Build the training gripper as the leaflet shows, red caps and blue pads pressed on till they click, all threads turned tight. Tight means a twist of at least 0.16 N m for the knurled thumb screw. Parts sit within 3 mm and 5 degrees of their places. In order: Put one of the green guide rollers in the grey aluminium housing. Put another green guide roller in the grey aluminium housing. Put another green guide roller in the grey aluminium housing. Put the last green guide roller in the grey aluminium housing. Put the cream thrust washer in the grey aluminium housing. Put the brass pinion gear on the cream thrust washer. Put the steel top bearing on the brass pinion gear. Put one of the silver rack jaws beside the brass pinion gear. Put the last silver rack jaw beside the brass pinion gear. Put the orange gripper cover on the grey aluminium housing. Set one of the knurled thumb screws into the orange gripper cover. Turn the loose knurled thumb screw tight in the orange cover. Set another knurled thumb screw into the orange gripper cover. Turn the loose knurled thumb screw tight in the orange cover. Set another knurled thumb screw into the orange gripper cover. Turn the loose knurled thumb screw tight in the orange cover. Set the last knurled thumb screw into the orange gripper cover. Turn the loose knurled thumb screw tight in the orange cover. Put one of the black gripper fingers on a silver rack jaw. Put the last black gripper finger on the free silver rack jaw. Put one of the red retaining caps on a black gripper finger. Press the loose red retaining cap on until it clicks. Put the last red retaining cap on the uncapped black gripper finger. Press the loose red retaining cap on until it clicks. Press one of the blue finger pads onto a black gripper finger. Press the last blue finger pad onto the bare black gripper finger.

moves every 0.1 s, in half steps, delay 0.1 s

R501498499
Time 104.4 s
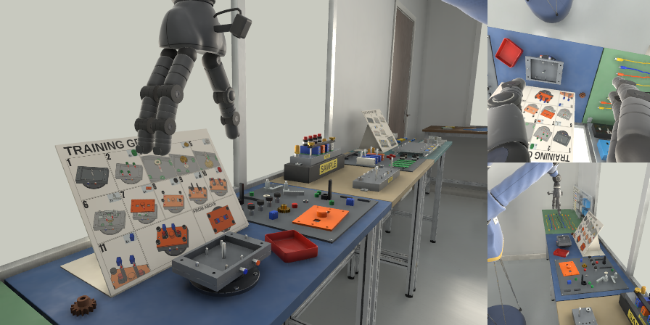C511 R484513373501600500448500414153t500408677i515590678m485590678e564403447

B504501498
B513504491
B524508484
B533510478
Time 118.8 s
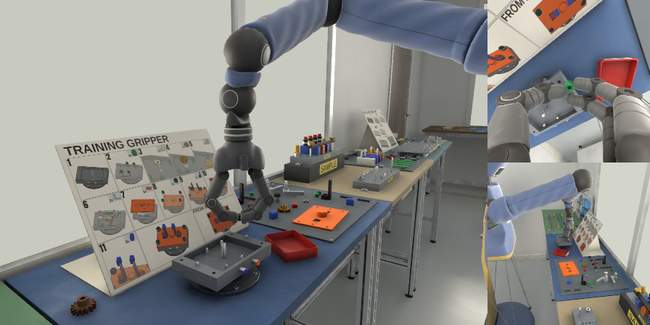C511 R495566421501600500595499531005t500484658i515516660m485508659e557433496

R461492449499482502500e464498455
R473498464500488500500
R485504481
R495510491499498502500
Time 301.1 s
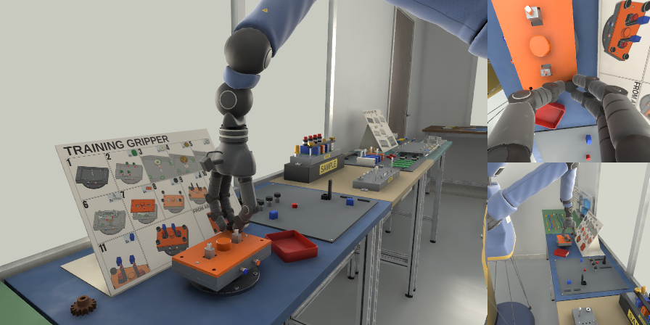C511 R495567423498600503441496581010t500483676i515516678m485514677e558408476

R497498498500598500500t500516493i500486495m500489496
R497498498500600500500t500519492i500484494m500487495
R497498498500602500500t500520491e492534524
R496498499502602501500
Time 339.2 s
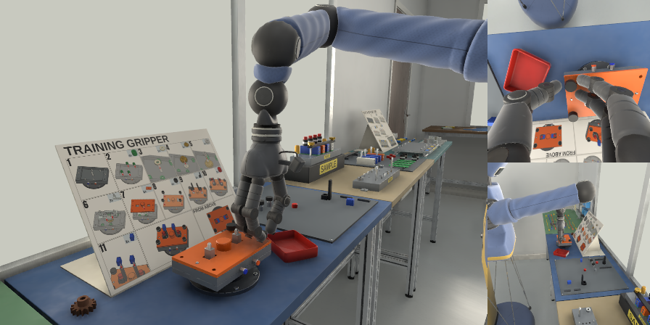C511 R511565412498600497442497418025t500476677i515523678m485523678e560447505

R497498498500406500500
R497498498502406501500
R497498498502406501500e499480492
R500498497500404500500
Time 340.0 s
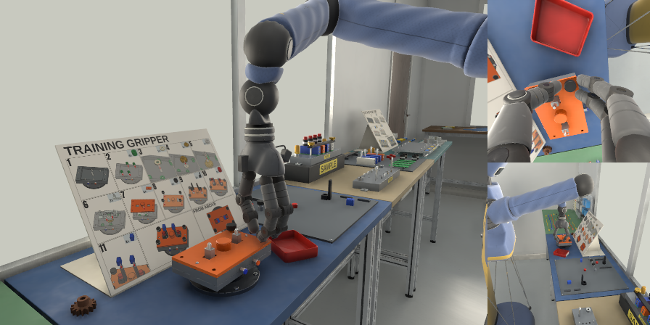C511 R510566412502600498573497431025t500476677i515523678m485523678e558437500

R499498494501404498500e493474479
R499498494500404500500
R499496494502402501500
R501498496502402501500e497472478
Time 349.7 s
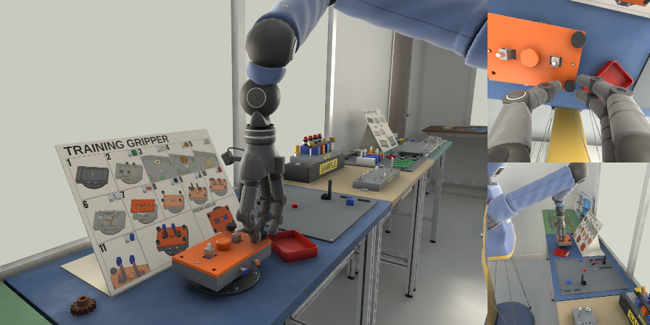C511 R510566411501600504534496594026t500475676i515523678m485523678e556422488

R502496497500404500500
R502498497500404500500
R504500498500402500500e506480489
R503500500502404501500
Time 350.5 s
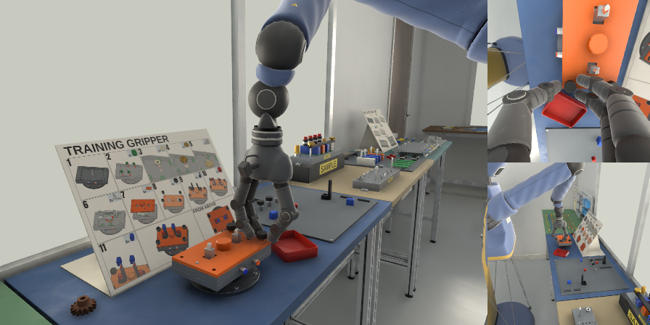C511 R511567411497600502417496556020t500478676i515521678m485520678e559413483

R501498498500498500500t500504500i500495500m500495500
R500498497t500504500i500495500m500495500
Rt500504500i500499500m500495500
Rt500501500i500498500m500499500
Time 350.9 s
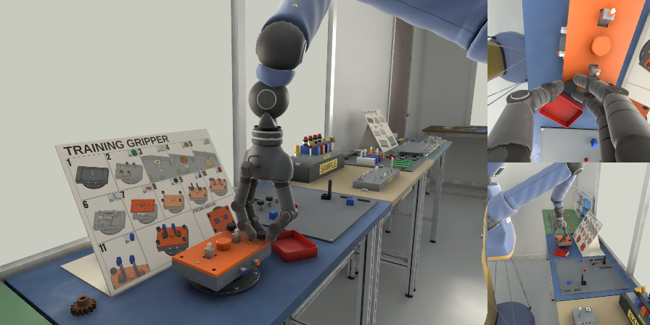C511 R511566411497600502417496555014t500481677i515518679m485516679e559413483

Rt500508497i500493497m500494497
Rt500515493i500487494m500488494
Rt500520491i500483493m500484493
R500498497500510500500i500485494
R500498497500546500500i500485494
R498496496500580500500
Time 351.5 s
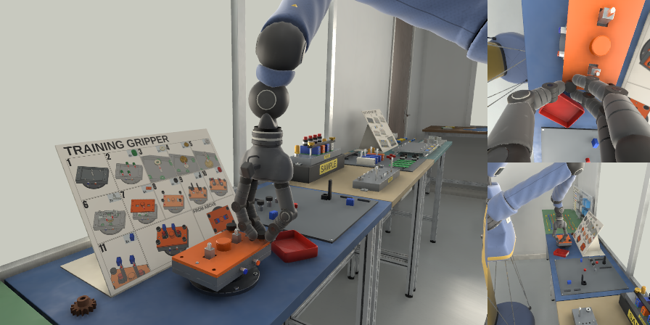C511 R511567411497600502421496561010t500483676i515515677m485514677e558415483

R498496496500596500500e493522509
R498498496500598500500
R498498496500598500500
R497496498500598500500e493524515
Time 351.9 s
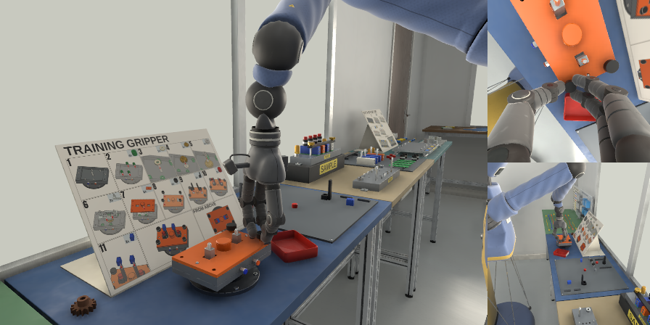C511 R510567411499600504480496598009t500483676i515515677m485514677e557420486

R497496498500598500500
R498498499500598500500e497526518
R497496500500600500500
R497496500500598500500
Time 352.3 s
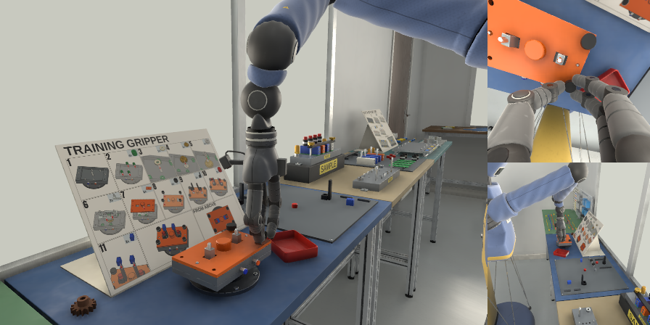C511 R510567411502600503551497586009t500483676i515515677m485513677e556425489

R499498502500598500500e501528521
R499498502500598500500
R499496502500598500500
R500496503500598500500e506530525
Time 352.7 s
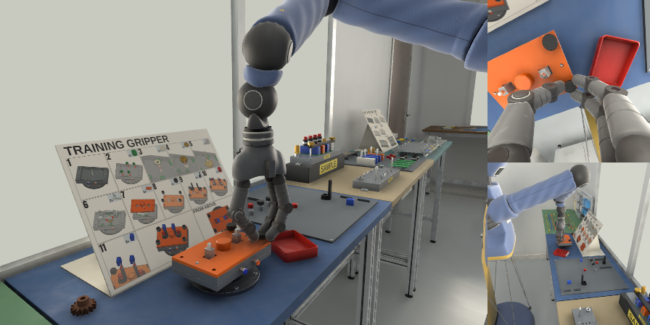C511 R509567411503600501596497529009t500483676i515515677m485513677e556432494

R500496503500600500500
R502496501500600500500
R503496502500598500500e508526522
R503496502500596500500
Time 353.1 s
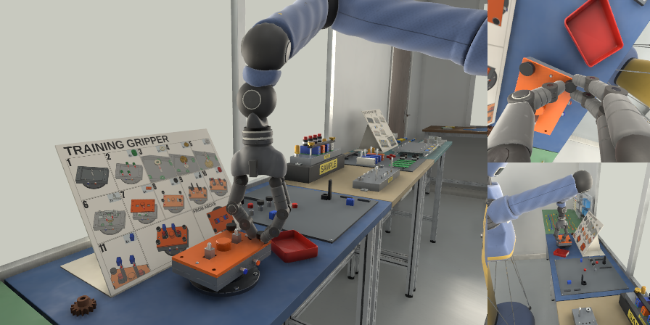C511 R509567412503600498590497457009t500483676i515515677m485514677e558438499

R504496501500596500500
R504496501500596500500e508526522
R504496501500594500500
R506496499501594498500
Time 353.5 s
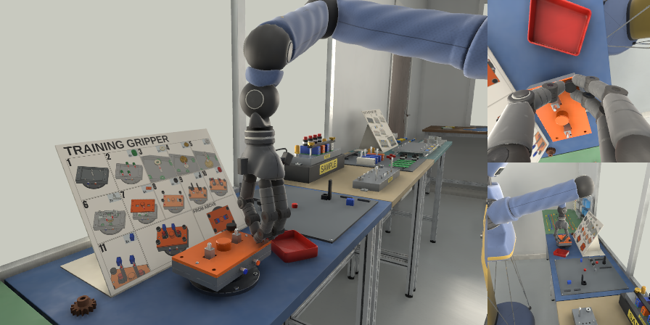C511 R509567412501600497539497408009t500483676i515515677m485514678e559443503

R504496498500594500500e505520514
R504496498500594500500
R505496496500594500500e503518510
R505496496500594500500
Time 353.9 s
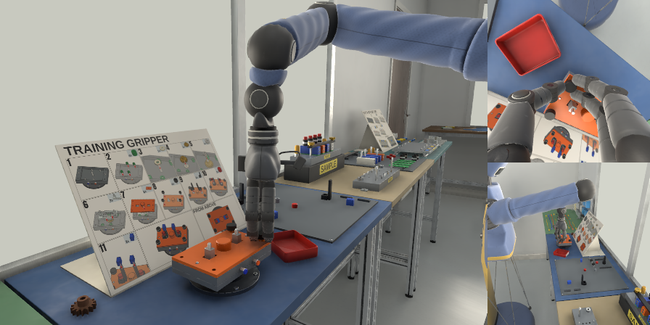C511 R510567412498600497470497405009t500483676i515515677m485514678e559447505

R505496496500580500500
R502496497500544500500e502506507
R501496498500514500500
R500498497
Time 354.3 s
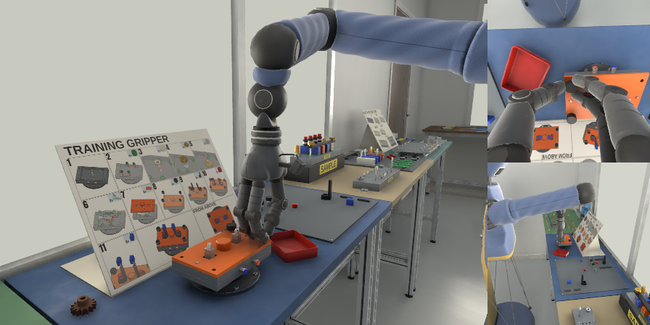C511 R511567412497600498432496427009t500483676i515515677m485515678e559449506

hold
hold
R500496497500516500500e504480495
R500496497500526500500i500487495m500484493e504462488
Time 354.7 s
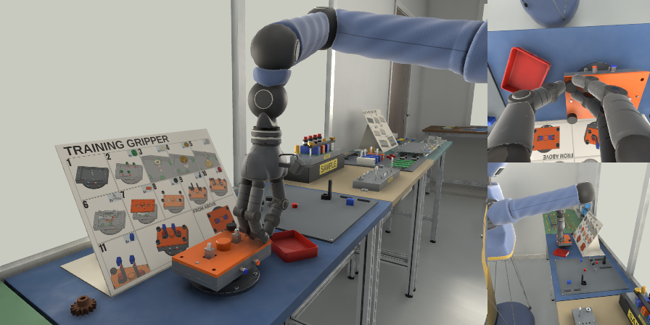C511 R511567412497600498429496430009t500483676i515514677m485515678e559447505

R500498497500520500500
hold
R500496500i500490496m500483493
hold
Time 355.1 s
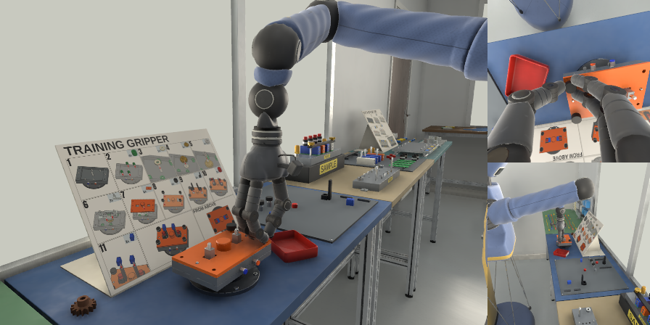C511 R511567412497600498423496436009t500483676i515513677m485516678e559444504

hold
Rt500509496i500495498m500491497
Rt500501500i500499500m500499500
Rt500498500i500502500m500501500
Rt500497500i500503500m500502500
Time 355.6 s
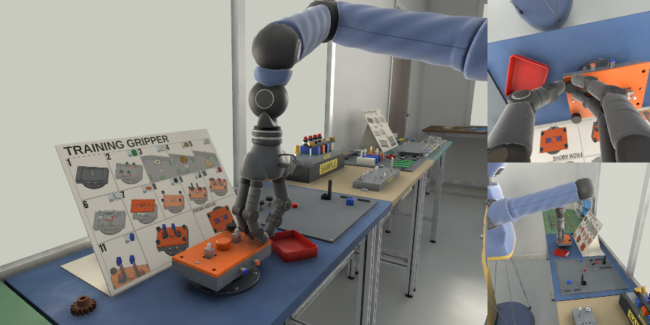C511 R511567412497600498423496436012t500482676i515514678m485518679e559444504

Rt500496500i500504500m500503500
Rt500495500i500507500m500505500
Ri500508500
Ri500508500
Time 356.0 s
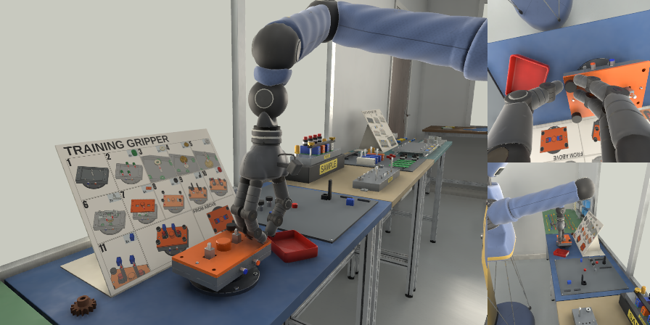C511 R511567412497600498423496437022t500477676i515520678m485522679e559444504

Ri500504500
Ri500501500
R501494496i500499500
R501484496
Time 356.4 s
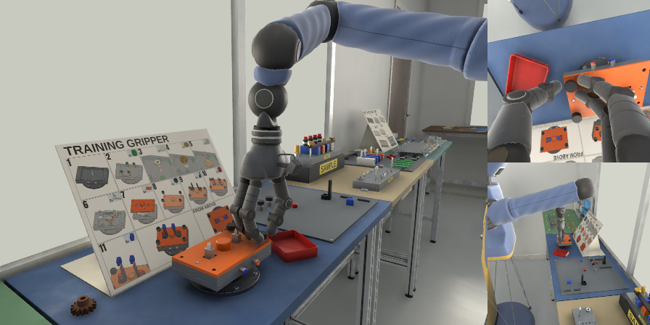C511 R511566412497600498423496437025t500476676i515524678m485523679e559444504

R501472498e510478500
R502460501500498500500
R502462514500488500500
R504480534500474500500
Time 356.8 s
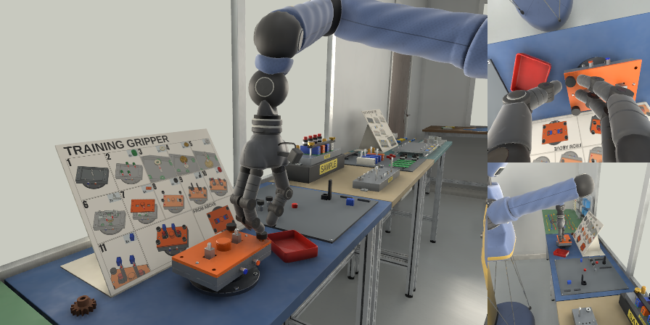C511 R511559414497600498425496434025t500476676i515524678m485523679e563438505

R506496558501460498500
R507504579501446498500
R509508590500436500500e567498554
R511508597502430501500e569494551
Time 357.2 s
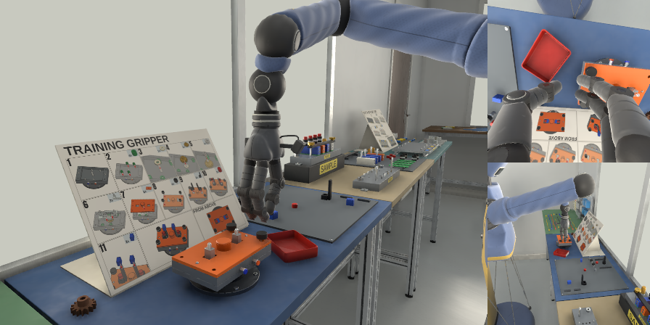C511 R512560430498600496455496411025t500476676i515523678m485523679e575438515

R511508597502430501500e567494544
R510508599503430500500
R508508597503430500500
R508508597503430500500
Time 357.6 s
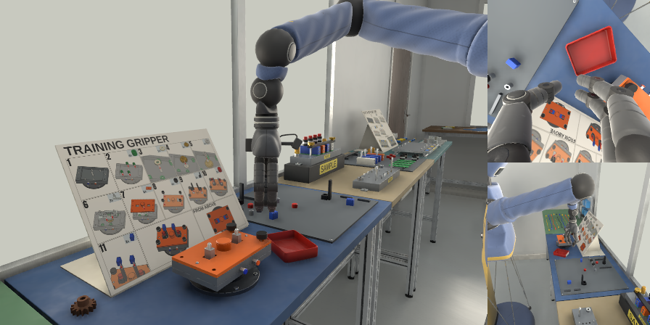C511 R515563452500600496506496400025t500476676i515523678m485523679e588437523

R510510599502428501500e556496528
R510508599502430501500
R511508597503430500500
R511508597503430500500
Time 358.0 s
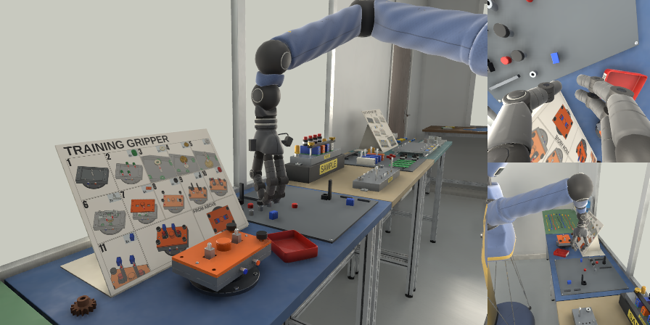C511 R517565474502600497556496417025t500476676i515523678m485523679e600436529

R510508599503430500500e541494516
R511508597502430501500e537492511
R509506593503434502500
R509506583503440502500
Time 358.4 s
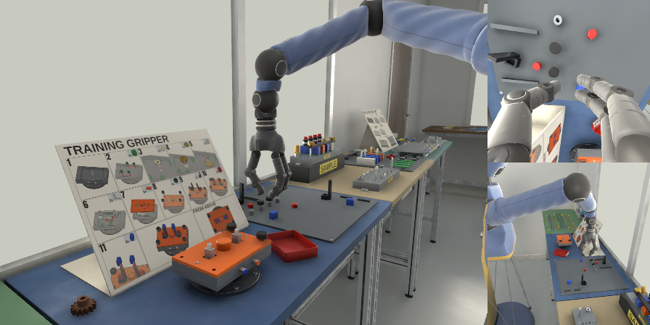C511 R519568495503600498590497456025t500476676i515523678m485523679e609434532

R507506566503450500500e524522518
R505504552503462500500e515536519
R503508532503476500500e510524513
R501510511502488501500
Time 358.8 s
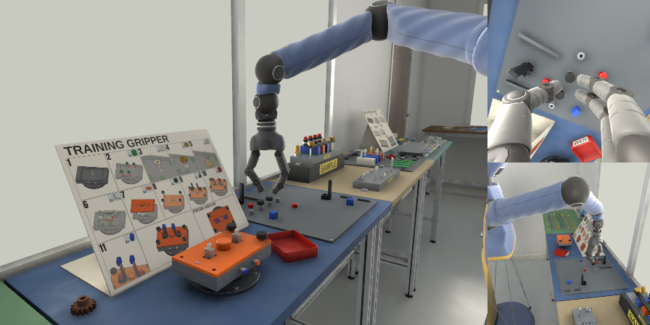C511 R520570508503600499599497484025t500476676i515523678m485523679e613438535

R500508500
R500504497
hold
hold
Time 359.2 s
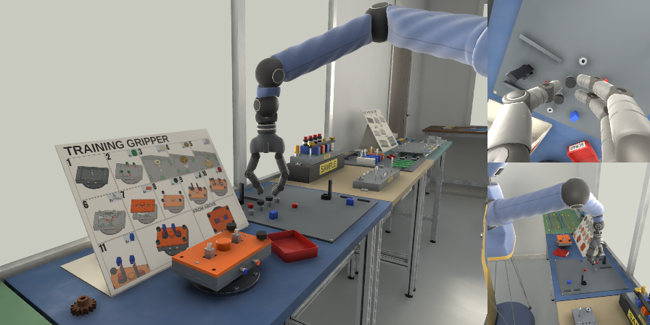C511 R520571508503600499599497486025t500476676i515523678m485523679e613439536

R502498497
hold
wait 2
R501504496501502498500
R504512495
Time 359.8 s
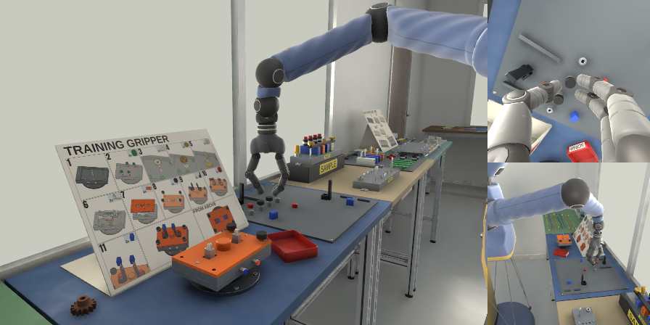C511 R520571508503600500599497486025t500476676i515523678m485523679e613439535

R504520495
R502522497
R500518497
R500510497
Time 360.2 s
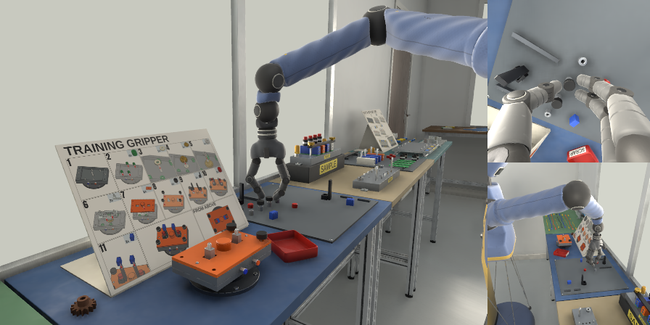C511 R521576508504600500599496485025t500476676i515523678m485523679e611442536

hold
hold
Rt500503500i500497500m500495499
Rt500504500i500496500m500494499
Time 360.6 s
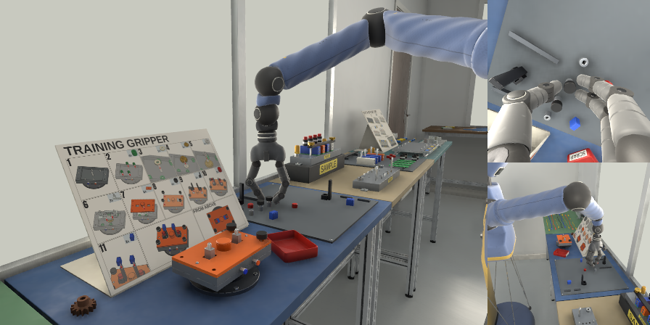C511 R521577508503600500599497485024t500476676i515523678m485523679e611443536

Ri500496500
Rt500504500i500496500m500495500
Rt500504500i500496500m500496500
Rt500504500i500496500m500496500
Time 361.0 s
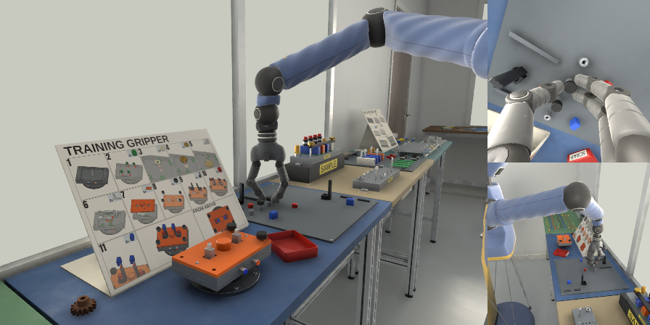C511 R521577508503600500599497485015t500481676i515518678m485517678e611443536

Rt500499500i500496500m500501500
Rt500501500i500499500m500499500
Rt500505498i500498499m500496498
Rt500509497i500496498m500493498
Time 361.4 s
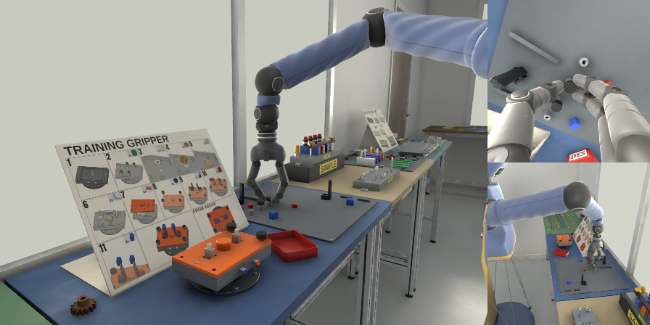C511 R521577508503600500599497485014t500481677i515517678m485517678e611443536

Rt500508497m500494498
hold
hold
R501488498m500494498
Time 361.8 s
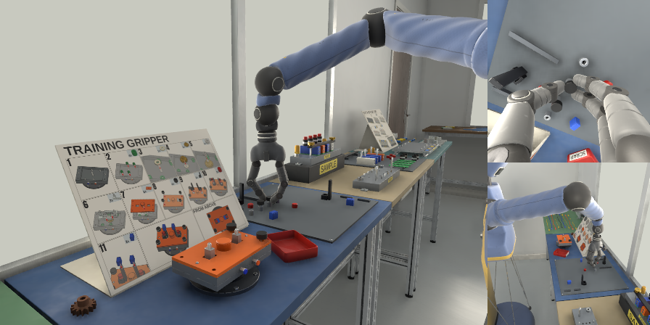C511 R521577508503600500599497485012t500482676i515517678m485516678e611443536

R501476498
R501462496i500495498
R499454494
R499452484501492498500t500507497e500472490
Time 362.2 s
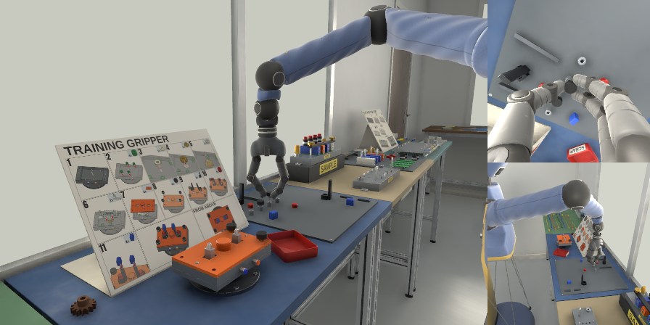C511 R521571508503600500599497485012t500482676i515517678m485516678e613439536

R499458469500484497500e491474488
R498472443500470500500e482474484
R498484420500454500500e472478481
R499488403501444498500e460480477
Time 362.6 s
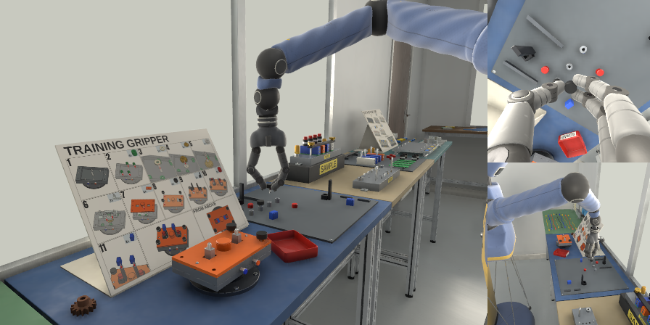C511 R521565497504600501600496507012t500482676i515517678m485516678e610433532

R495484395500440500500t500508497i500494498m500493497e452478470
R491486394498438499500m500492497
R485486395498438499500t500509497
R475486395498438499500
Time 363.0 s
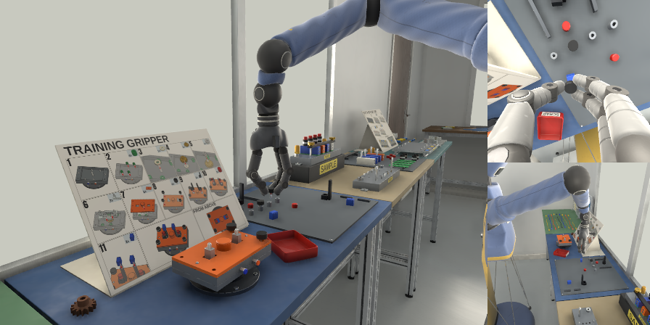C511 R518562475503600503586496551011t500482676i515517678m485516678e598427524

R467486399498438499500e431478452
R458488404500438500500e430478446
R452486405500438500500e430482443
R448486407498438499500e431484442
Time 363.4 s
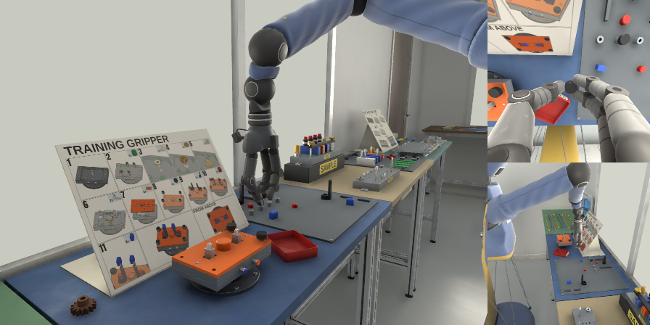C511 R510560454503600504554495584011t500483676i515517678m485516678e582422511

R445484407497438500500e432484437
R445486407499438502500e436486435
R445486407499438502500e437488431
R447488408500438500500e441488429
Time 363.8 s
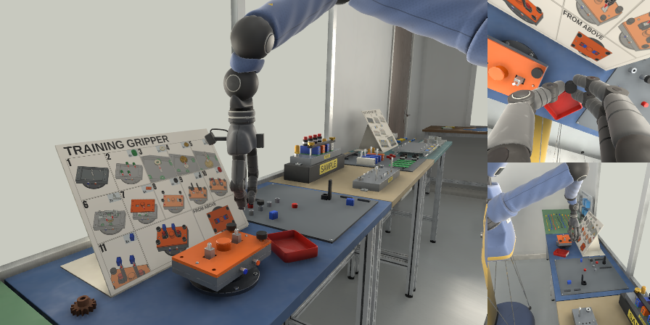C511 R498557434501600504509496599011t500483676i515517678m485516678e567418496

R445486407499438502500e443488426
R447486406499438502500
R447486408499438502500
R447488408500438500500
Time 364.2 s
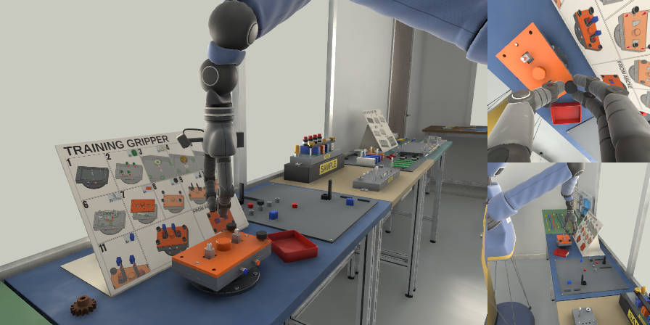C511 R486555415499600504463496593011t500483676i515517678m485516678e555414478

R446486410500438500500
R449488415499444502500
R459494428499452502500
R472508448499466502500
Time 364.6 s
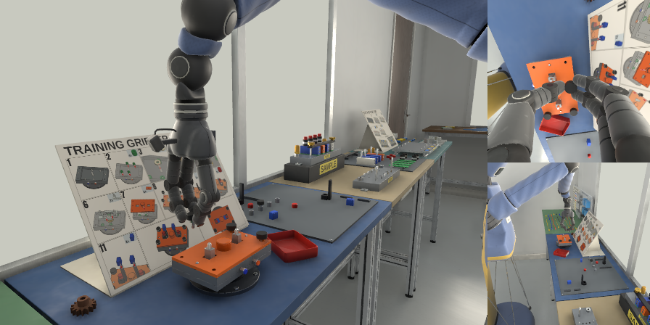C511 R475553397499600503428497569011t500483676i515517678m485516678e546412461

R483520469499480502500
R493534487
R498540496499498502500
R501534498e487520497
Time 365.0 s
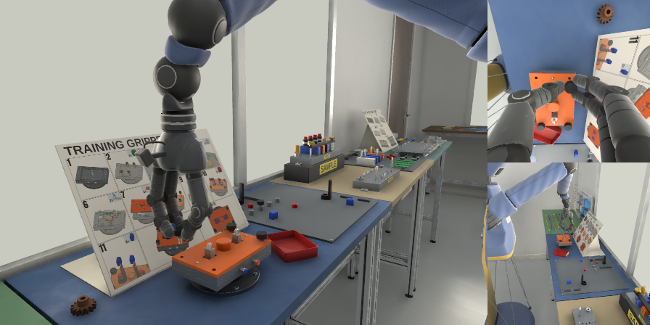C511 R472560393498600502422497562011t500483676i515517678m485516678e542417458

R503522500e491512498
R502510497e494510501
Re496508502
R501500498
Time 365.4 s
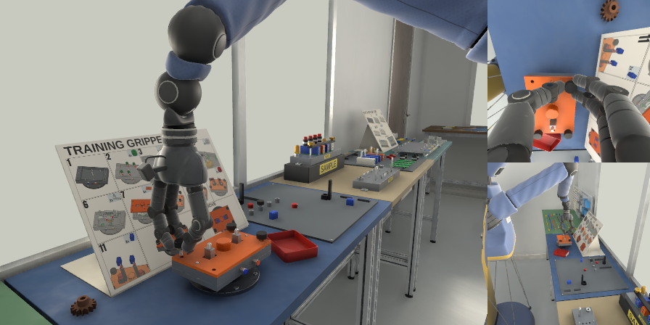C511 R472564393498600502422497562011t500483676i515517678m485516678e541418457

hold
hold
hold
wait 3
R503498500500490500500
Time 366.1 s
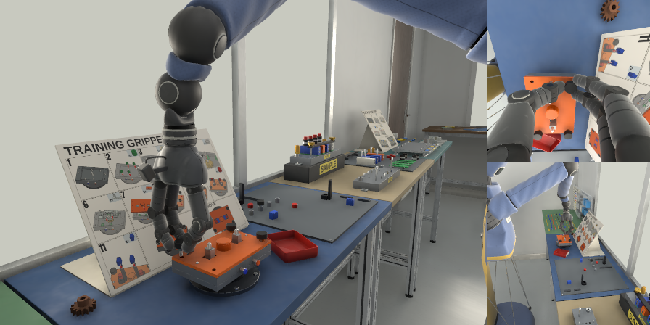C511 R472564393498600502422497563011t500483676i515517678m485516678e541418457

R504500501499484502500
R504504501499488502500
R503508500
R501510498
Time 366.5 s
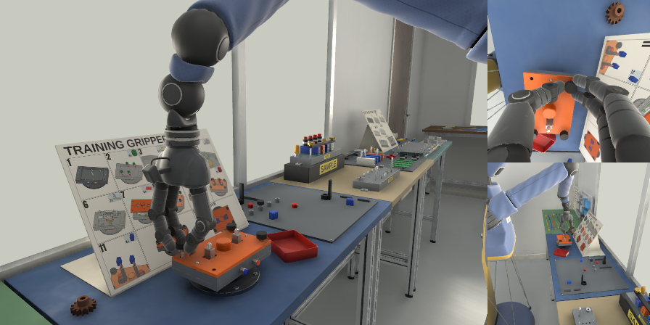C511 R473565394497600501417497556011t500483676i515517678m485516678e541418458

R500512497
hold
hold
hold
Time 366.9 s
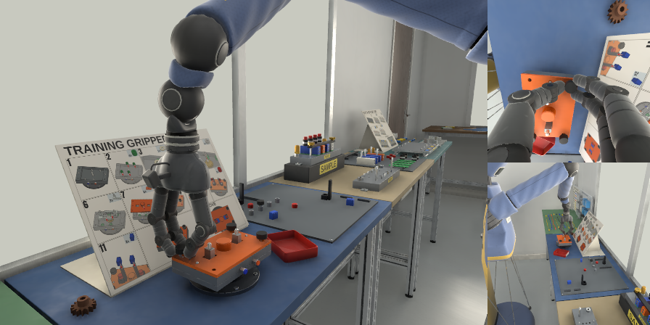C511 R473567393497600501417497556011t500483676i515517678m485515677e541419458

R500498497501542498500t500510496i500491497
R497498498501586498500t500513495i500489496m500491497
R497498498501602498500
R497498498502602501500
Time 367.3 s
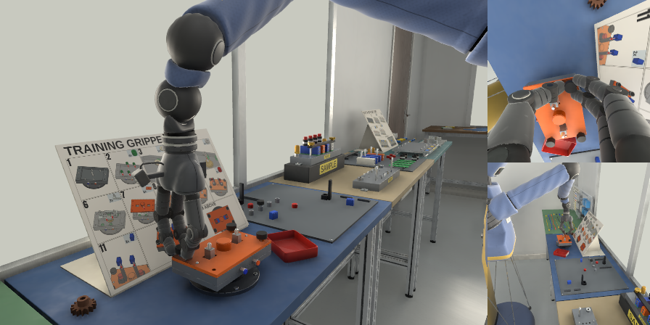C511 R472567393499600503454497589010t500483676i515516677m485514677e538425461

R496498499502602501500
R497498500500602500500
R497498500500602500500
R496498502500602500500e491540515
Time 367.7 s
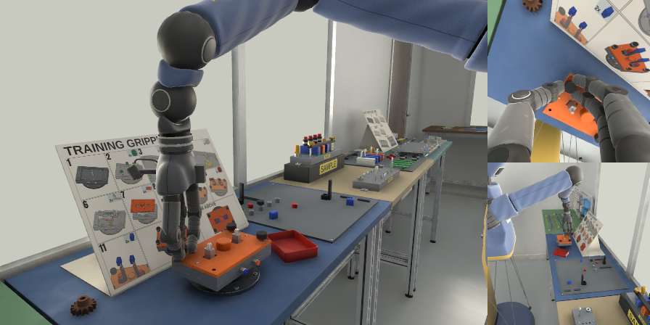C511 R472567393501600503528497596010t500482676i515516677m485514677e536435465

R498498503500602500500
R498498503503602500500
R498498503503602500500
R499498504500602500500
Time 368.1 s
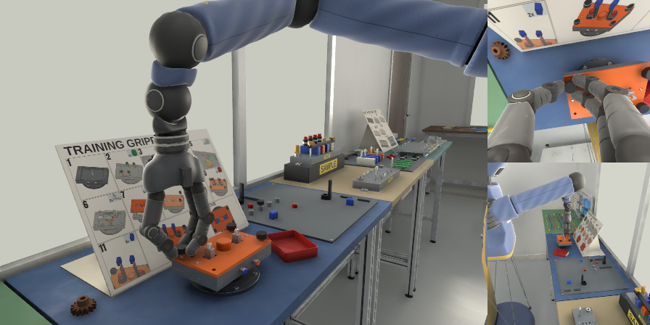C511 R471567393503600502587496549010t500482676i515516677m485514677e535443469

R501498506500602500500
R501498506500602500500e500540523
R502498504500600500500
R502498504501600498500
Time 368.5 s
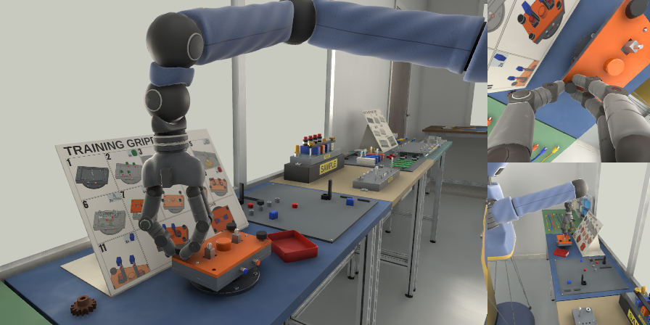C511 R471567394503600499597496476010t500483676i515516677m485514678e535452475

R504498505501598498500
R505498504502598501500e504532521
R505498504502596501500
R506498502501592498500e503520512
